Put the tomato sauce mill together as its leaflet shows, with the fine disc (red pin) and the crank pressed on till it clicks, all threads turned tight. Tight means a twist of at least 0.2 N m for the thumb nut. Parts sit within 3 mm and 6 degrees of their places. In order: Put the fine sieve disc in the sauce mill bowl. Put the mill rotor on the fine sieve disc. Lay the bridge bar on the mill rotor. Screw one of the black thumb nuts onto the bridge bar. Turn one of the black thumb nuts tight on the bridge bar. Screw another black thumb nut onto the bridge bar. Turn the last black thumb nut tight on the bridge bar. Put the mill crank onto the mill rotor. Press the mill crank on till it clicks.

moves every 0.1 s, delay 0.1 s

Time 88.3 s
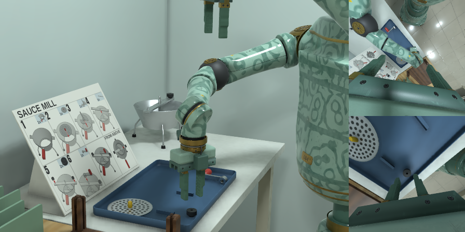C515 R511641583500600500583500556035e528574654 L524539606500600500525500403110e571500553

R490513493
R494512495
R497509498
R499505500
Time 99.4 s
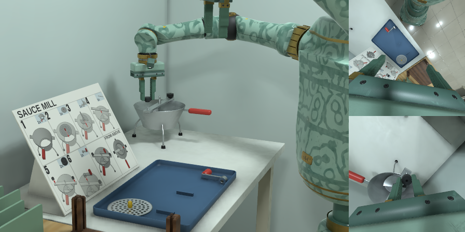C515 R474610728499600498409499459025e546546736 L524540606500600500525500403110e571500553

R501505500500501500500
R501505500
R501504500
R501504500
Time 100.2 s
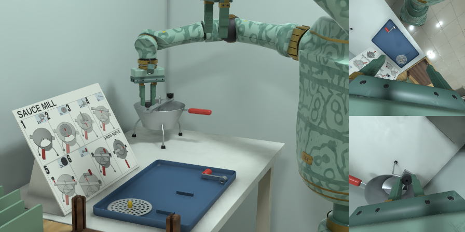C515 R474614728500600498409499460025e546548736 L524540606500600500525500403110e571500553

R501503500
hold
hold
R500501500
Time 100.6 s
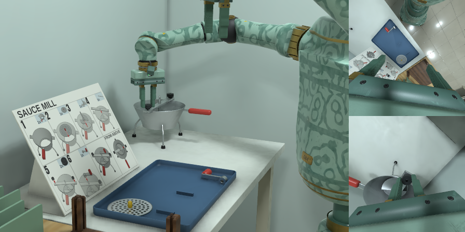C515 R474615728499600498409499460025e546548736 L524539606500600500525500403110e571500553

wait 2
R501501500500512500500
R501501500501534500500
R501500500500550500500
R500500500500554500500
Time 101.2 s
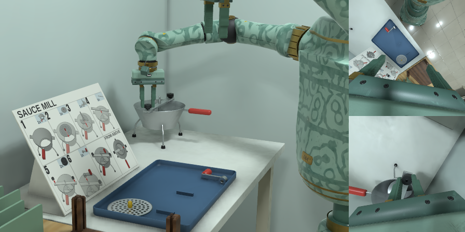C515 R474616728499600499401499514025e546549736 L524540606500600500525500403110e571500553

R500500500500555500500
R500500500500554500500
R500500500500554499500
R500500500500555500500
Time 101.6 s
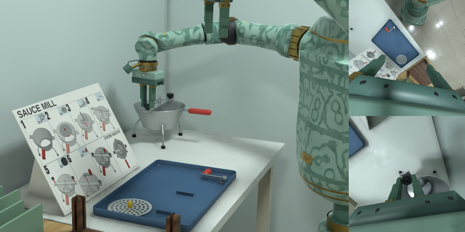C515 R474616728499600499444501583025e546550736 L524539606500600500525500403110e571500553

R500501501500555500500
R500501501500555500500
R500500501500555500500
R500500501500555500500
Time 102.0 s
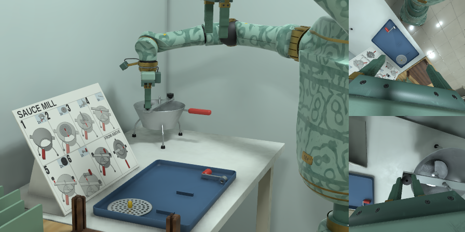C515 R474616728499600499513501599025e546551737 L524539606500600500525500403110e571500553

R501501501500555500500
R501501501500555500500
R501501501500554499500
R501500501500554500500
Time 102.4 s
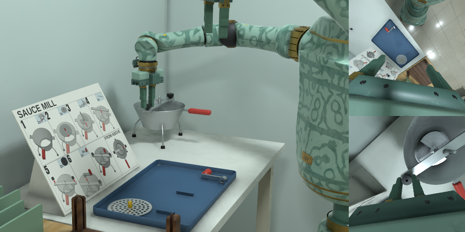C515 R474616728499600499588501548025e546552737 L524540606500600500525500403110e571500553

R501500501500554500500
R501501501500555499500
R501500501500554500500
R502500501500555500500
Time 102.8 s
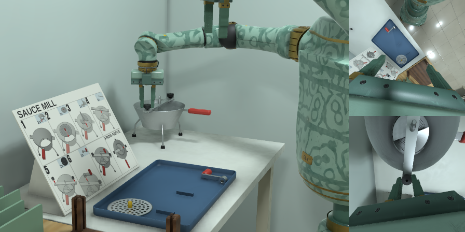C515 R474616727499600499595501467025e547554737 L524540606500600500525500403110e571500553

R502501501500554499500
R502501501500555499500
R502500501500556500500
R502501501500555500500
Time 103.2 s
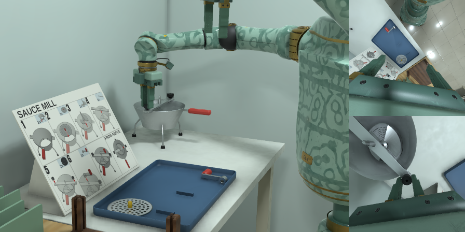C515 R474616727499600499539499408025e547555737 L524540606500600500525500403110e571500553

R501501501500543499500
R501500501500520499500
hold
R502500501500500500500
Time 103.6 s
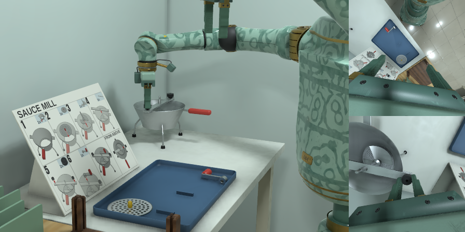C515 R474616727499600499511499401025e547556737 L524540606500600500525500403110e571500553

hold
hold
R501499500500500500500
hold
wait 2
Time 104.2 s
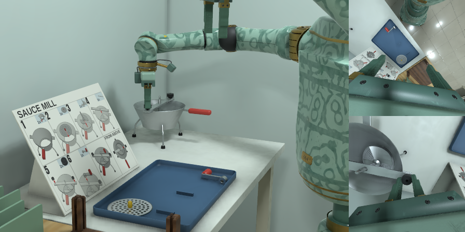C515 R474616727499600499511499401025e547556737 L524540606500600500525500403110e571500553

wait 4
R501500501500476500513
R501500501500453500500
R501500501500446500500
R501500500500445500500
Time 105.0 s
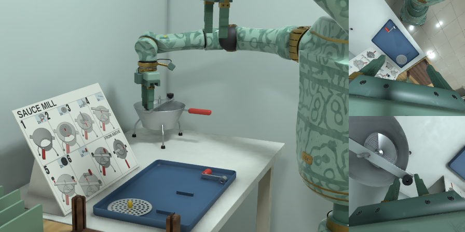C515 R474616728499600499562499422038e547555737 L524540606500600500525500403110e571500553

R500500499500445500500
R500499499500446500500
R500499500500446500500
R500499500500446500500
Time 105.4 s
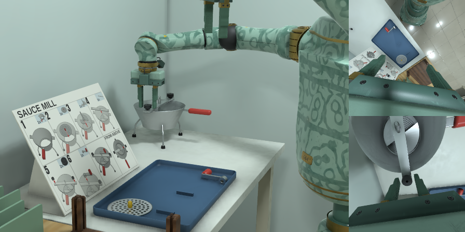C515 R474616728500600499600500493038e547555737 L524540606500600500525500403110e571500553

R501500500500445500500
R501499500500446500500
R500499500500445500500
R500500500500445500500
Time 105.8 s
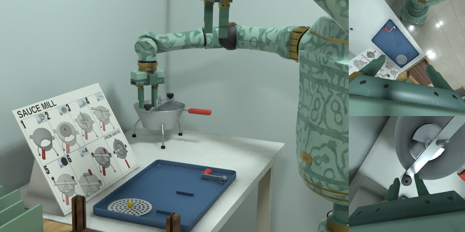C515 R474616728500600499564501577038e546554737 L524540606500600500525500403110e571500553

R501500500500446500500
R501499500499446500500e501493500
R500499500499446500500
R500499499500446500500
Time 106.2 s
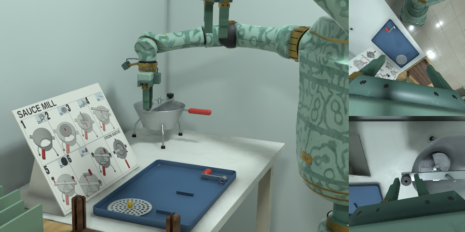C515 R474616728500600499486501599038e546552736 L524539606500600500525500403110e571500553

R501499499500446500500
R500499500500446500500
R500500500500446500500
R501499500499445500500
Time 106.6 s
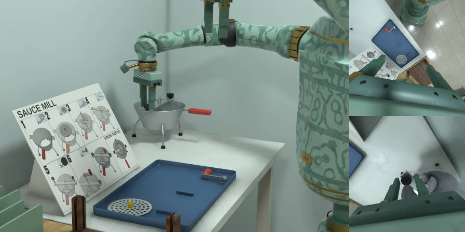C515 R474616728500600499417500556038e546551736 L524540606500600500525500403110e571500553

R501499500499446500500
R501499500500449500500
R500499499500468500500
R500499500500489500500
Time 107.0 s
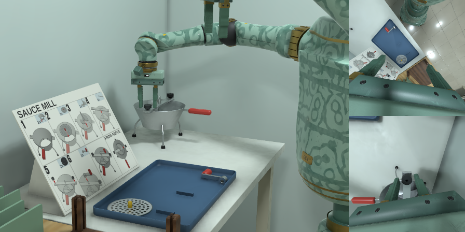C515 R474616728500600499400500501038e546551736 L524540606500600500525500403110e571500553

R501500500
hold
hold
R500499499
R500499498500504500462
